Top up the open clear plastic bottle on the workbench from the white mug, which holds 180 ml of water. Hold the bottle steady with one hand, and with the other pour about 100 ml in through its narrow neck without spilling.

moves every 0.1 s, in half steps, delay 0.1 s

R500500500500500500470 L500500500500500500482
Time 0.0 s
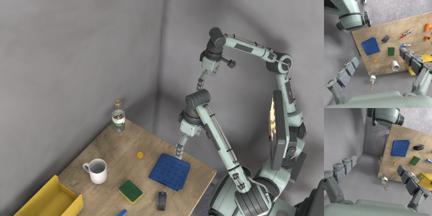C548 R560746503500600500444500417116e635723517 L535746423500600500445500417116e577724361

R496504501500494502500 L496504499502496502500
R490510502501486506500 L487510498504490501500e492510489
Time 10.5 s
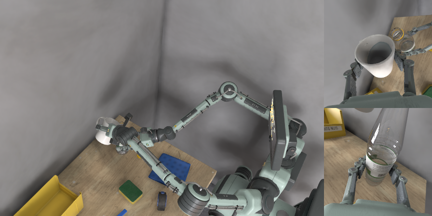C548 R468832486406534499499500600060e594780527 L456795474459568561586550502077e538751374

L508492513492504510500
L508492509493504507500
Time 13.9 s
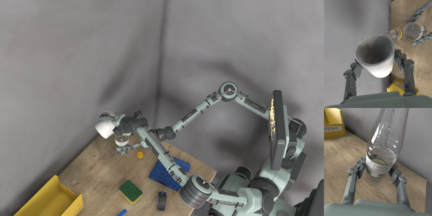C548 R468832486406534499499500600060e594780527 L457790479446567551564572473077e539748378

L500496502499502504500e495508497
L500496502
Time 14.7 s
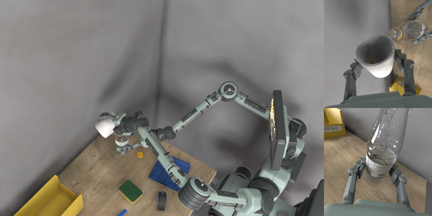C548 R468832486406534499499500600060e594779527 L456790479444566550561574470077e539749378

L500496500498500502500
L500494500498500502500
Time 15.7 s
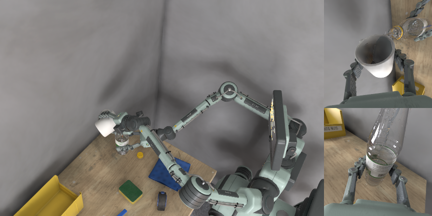C548 R468832486406534499499500600060e594780527 L456789479442565549557575467077e539748379

Le495506497
L500496500498500502500
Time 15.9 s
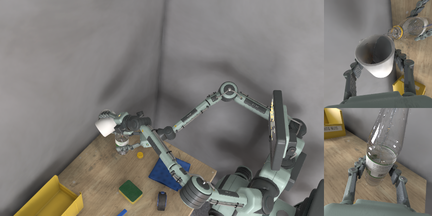C548 R468832486406534499499500600060e594780527 L456788479441564548555576467077e540748378

L500496498499500504500e495510495
L502496502499500504500
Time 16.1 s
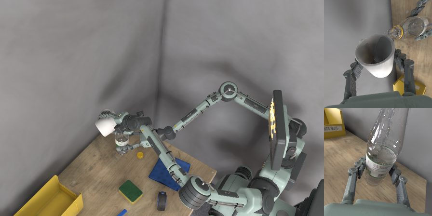C548 R468832486406534499499500600060e594779527 L456788479440564548555576466077e539748378

L502498500498500502500
L502500502501500496500
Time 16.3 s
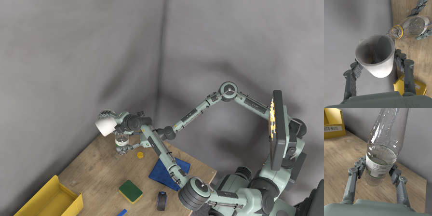C548 R468832486406534499499500600060e594780527 L457788479439563548554577466077e539749378

L504504501506500489500
L505510503511500482500
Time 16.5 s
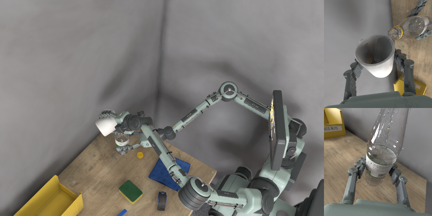C548 R468832486406534499499500600060e594780527 L457788480440564548555577466077e539750378

L504512501514500477500
L502510500516500475500
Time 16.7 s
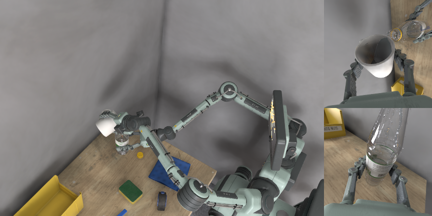C548 R468832486406534499499500600060e594780527 L457789480444566550560574469077e537751378

L502508500518500474500
L500506498516500477500
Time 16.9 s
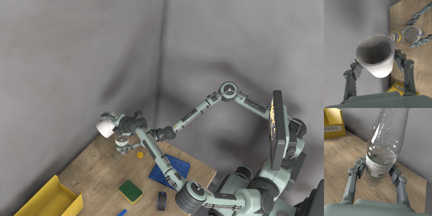C548 R468832486406534499499500600060e594780527 L458791480451568554567569473077e536754377

L498504498511500482500
L498502498506500491500
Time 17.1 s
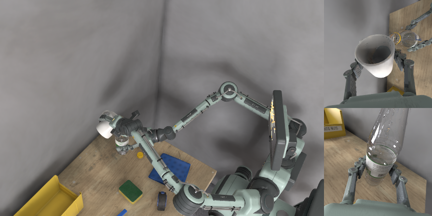C548 R468832486406534499499500600060e594780527 L458792480458569559573564478077e534757376

hold
hold
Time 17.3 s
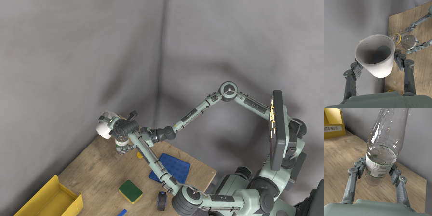C548 R468832486406534499499500600060e594780527 L457793480461569561576561479077e534759376

L502496500500500500500
hold
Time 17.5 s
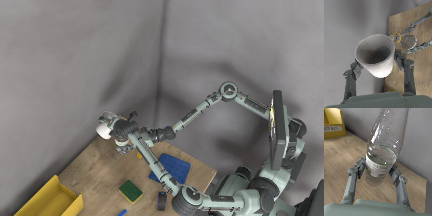C548 R468832486406534499499500600060e594780527 L457793480461569561576562479077e534759376

L498496498502500498500
L493498495503500495500
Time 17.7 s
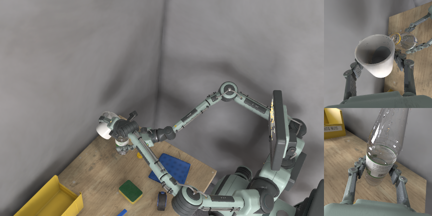C548 R468832486406534499499500600060e594780527 L457792480461569561576561479077e534759376

L488500490506500489500
L479500484513498481500
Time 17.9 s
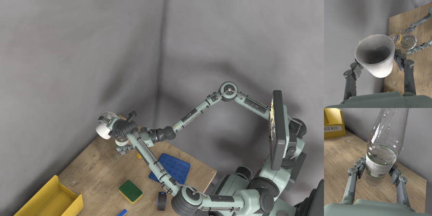C548 R468832486406534499499500600060e594780527 L457792479462569562577560480077e533759376

L473502476518494474500
L473506473519490472500
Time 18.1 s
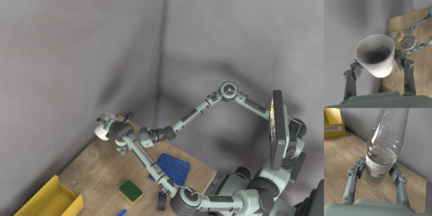C548 R468832486406534499499500600060e594780527 L455792478467569564582555483077e532762376

L474510470519488472500
L478514468520486474500
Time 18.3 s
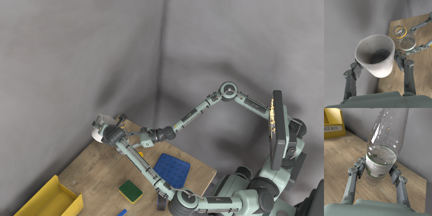C548 R468832486406534499499500600060e594779527 L451793475472567568588547490077e531765376

L479518465520482476500
L484522466518480476500
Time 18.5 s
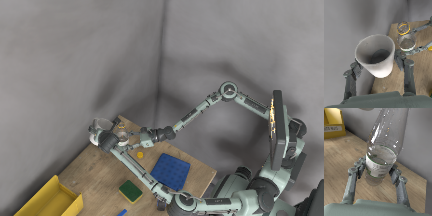C548 R468832486406534499499500600060e594779527 L449795471475565572593538498077e530768375

R500498502 L488526466518480478500
R500492510 L491534465519478480500
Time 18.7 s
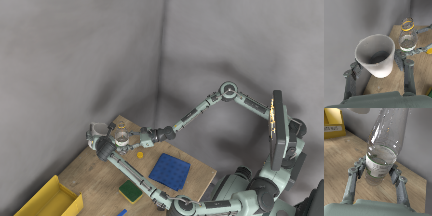C548 R468832486406534499499500600060e594779527 L447797467476562575595529507077e530771372

R497486527500502500500 L493540463519476482500
R493480550500508500500 L495542464519474482500
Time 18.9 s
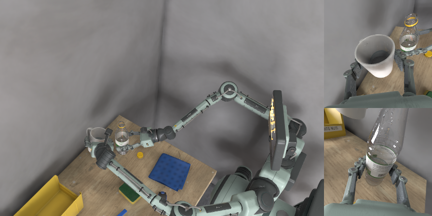C548 R468832486406534499499500600060e594779527 L446802464474558577596521517077e531774367

R490482569500514500500 L497550464519472484500
R489488581500520500500 L499562464518472488500e517522450
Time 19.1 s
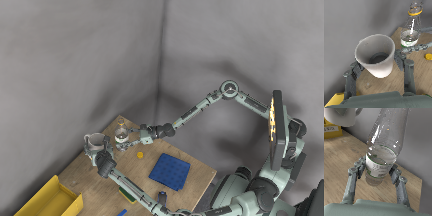C548 R468830491406534501502500600060e595778528 L445806460470554578595513528077e532777361

R487494584500524500500 L501572463515474491500e518518456
R489500581500522500500 L502572469511478492500e513518469
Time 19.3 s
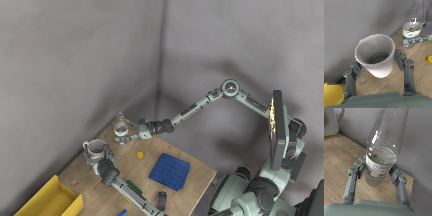C548 R466829500406535508509501600060e595777529 L445813456463550578592506539077e534779355

R491506573500518500500 L504570477507482495500e507518480
R493510560500512502500 L503564485502488498500
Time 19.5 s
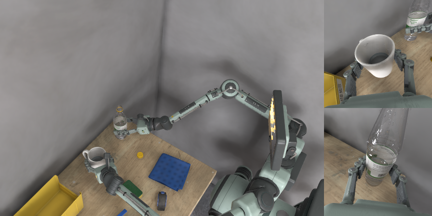C548 R465829509408535516517501599060e595778529 L445822452458547577588501547077e536781351

R495512542500508502500 L502554489500492500500
R498512525500504500500 L501542494
